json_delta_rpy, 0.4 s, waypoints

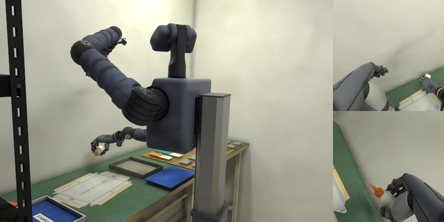R 625 -186 109, 51 -1 -86, 77 45 45, 32, tips 15 22 124, 20 68 125, 4 69 125, -12 68 122, -27 66 109. L 530 -103 555, 0 0 -100, -100 0 0, 96, tips 15 12 123, 21 -106 124, 4 -106 125, -13 -107 122, -28 -104 102. Base. Camera -392 955 583, 45 -88 -15, -89 -46 3

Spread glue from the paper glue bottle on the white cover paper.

{"right": {"position": {"x": 7.9, "y": 16.4, "z": 0.0}, "rotation": {"roll": -15.3, "pitch": -3.8, "yaw": 5.6}, "grip": 0.18, "thumb": {"thumb_x": -0.1, "thumb_y": 28.0, "thumb_z": -8.8}, "index": {"index_x": -0.3, "index_y": -15.1, "index_z": -4.3}, "middle": {"middle_x": 0.3, "middle_y": -7.3, "middle_z": -2.2}, "ring": {"ring_x": -0.1, "ring_y": -5.3, "ring_z": -1.6}, "little": {"little_x": 0.4, "little_y": 0.6, "little_z": 0.0}}, "left": {"position": {"x": -0.2, "y": 0.1, "z": 0.1}}}
